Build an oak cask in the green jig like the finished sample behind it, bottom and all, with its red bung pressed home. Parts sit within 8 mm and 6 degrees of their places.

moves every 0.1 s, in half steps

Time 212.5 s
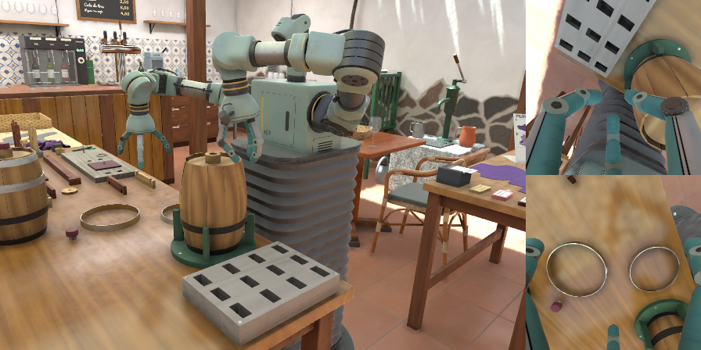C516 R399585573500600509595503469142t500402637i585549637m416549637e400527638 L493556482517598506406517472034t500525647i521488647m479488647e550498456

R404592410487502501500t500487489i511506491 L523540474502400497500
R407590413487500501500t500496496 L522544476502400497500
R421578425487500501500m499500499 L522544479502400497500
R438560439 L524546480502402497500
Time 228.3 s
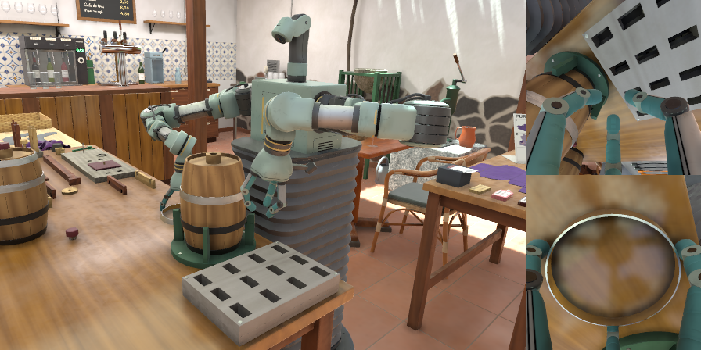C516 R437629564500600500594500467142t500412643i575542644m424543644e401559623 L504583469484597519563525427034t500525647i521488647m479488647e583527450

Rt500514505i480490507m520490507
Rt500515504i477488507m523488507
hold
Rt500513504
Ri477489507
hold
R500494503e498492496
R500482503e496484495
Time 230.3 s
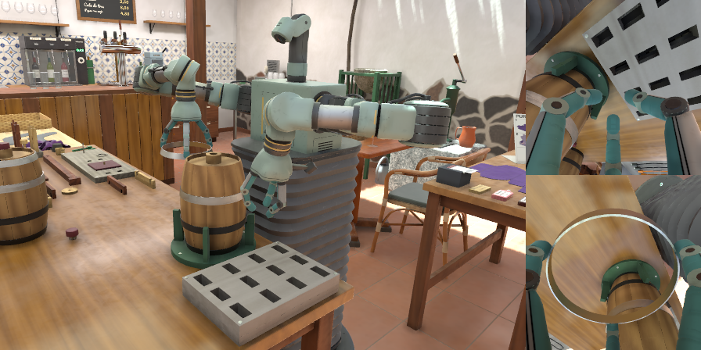C516 R442570555500600500594500467142t500414644i575541644m426542644e400520608 L503583469484597519563525427034t500525647i521488647m479488647e583527450

R537370440
R553406415
R565448390
R574486374
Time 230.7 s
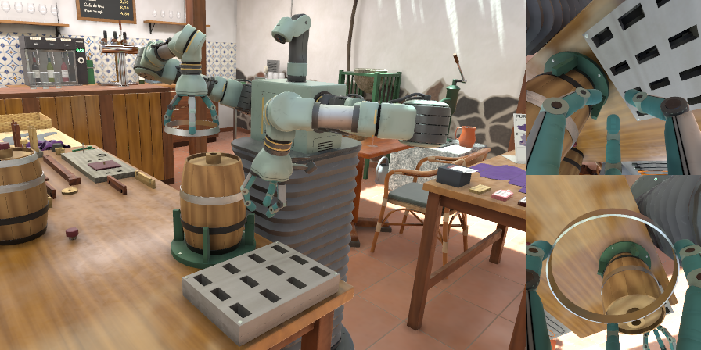C516 R451549541500600500594500467142t500414644i575541644m426542644e407506593 L504583470484597519563525427034t500525647i521488647m479488647e583527450

R578510369
R578520369
R571520381
R560518401
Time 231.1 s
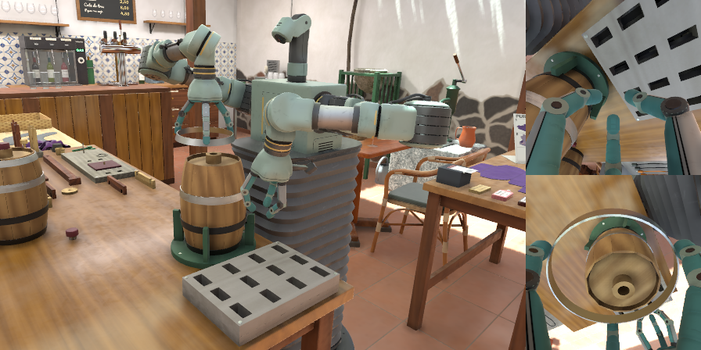C516 R462550521500600501594500467142t500414644i575541644m426542644e419506570 L504583469484597519563525427034t500525647i521488647m479488647e583527450

R541512431
R523506464
hold
hold
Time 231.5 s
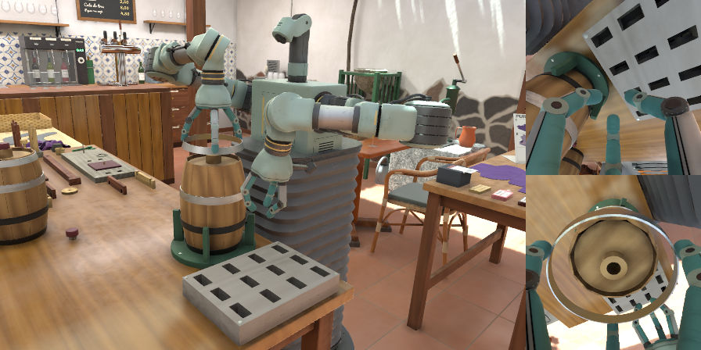C516 R469553509500600500594500467142t500414644i575541644m426542644e425506562 L504583469484597519563525427034t500525647i521488647m479488647e583527450

hold
hold
R503516502
R504536501
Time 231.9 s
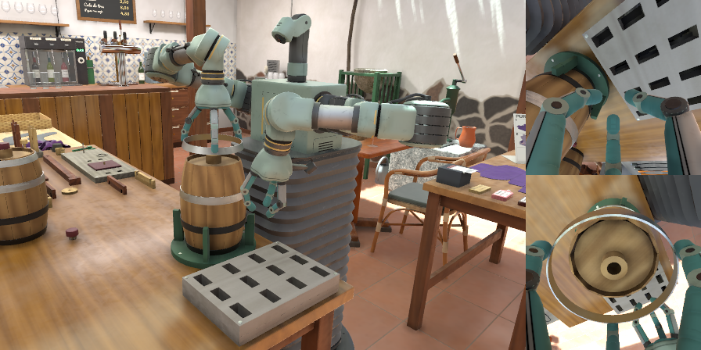C516 R469553509500600500594500467142t500414644i575541644m426542644e425507562 L504583469484597519563525427034t500525647i521488647m479488647e583527450

R503552502
R500554503
R500552503i477490507m522491507
R500548503
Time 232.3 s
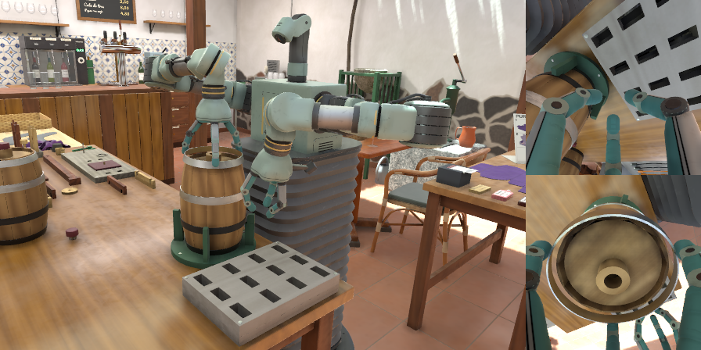C516 R469563508500600500594500467142t500414644i574542644m426542644e423514561 L504583469484597519563525427034t500525647i521488647m479488647e583527450

R502534504
hold
R500502503
hold
hold
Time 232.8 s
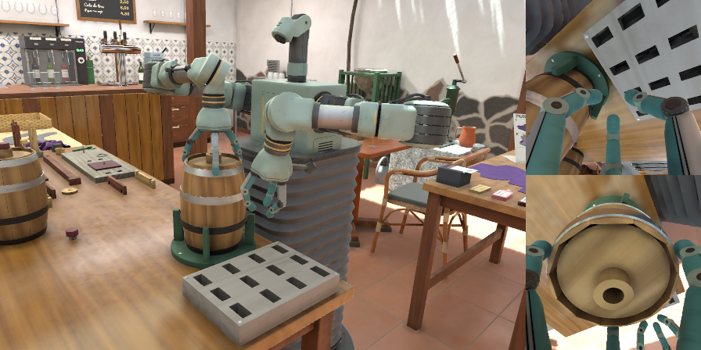C516 R469567508500600500594500467142t500414644i575542644m426542645e423517560 L504583469484597519563525427034t500525647i521488647m479488647e583527450

R500498503t500507503i489495505m510495504
Rt500499500i500500501m500500501
Rt500498499i501501499m499501499
Rt500497498i502501498m498501498
Rt500497497i503502497m497502497
Rt500492495i507505494m493504495
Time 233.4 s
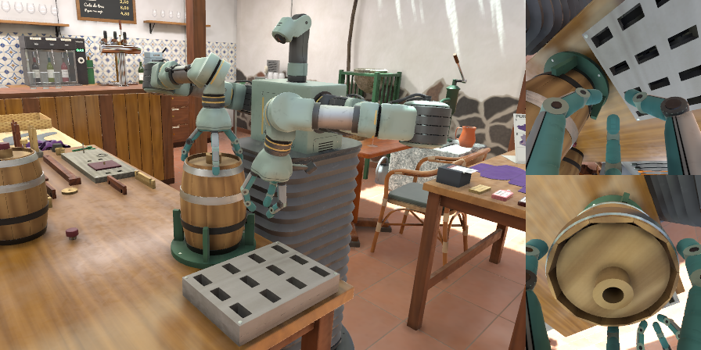C516 R469567508500600500594500467142t500410641i578543642m423544642e423517560 L504583469484597519563525427034t500525647i521488647m479488647e583527450

Rt500487491i512508491m488508491
Ri509507493
Ri506504495
Rm497502497
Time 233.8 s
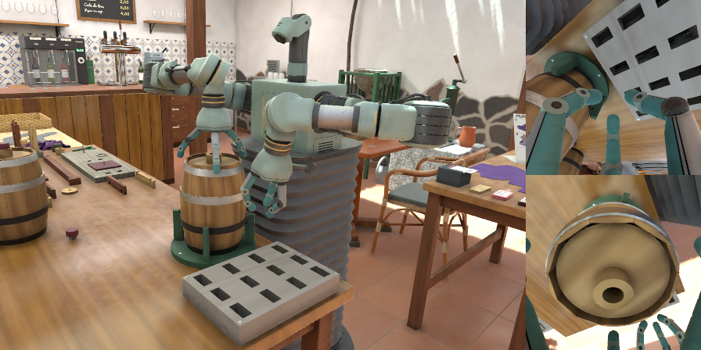C516 R469567508500600500594500467142t500398633i588550635m413550635e423517560 L504583469484597519563525427034t500525647i521488647m479488647e583527450

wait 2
R500494503
R500486503
R500470503
R500448503
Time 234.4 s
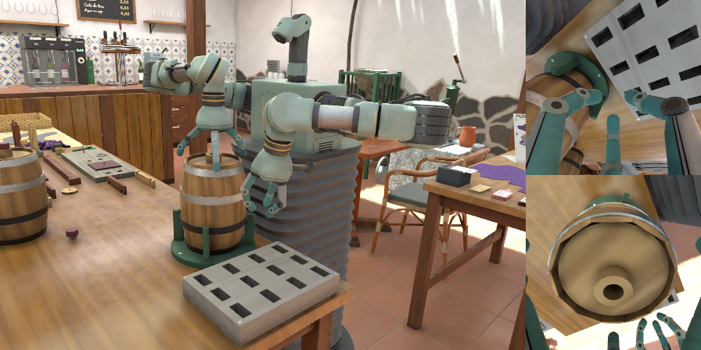C516 R469566508500600500594500467142t500397632i589551634m412551634e423515560 L504583469484597519563525427034t500525647i521488647m479488647e583527450

R500432503
R502428504
R501442506
R501466506
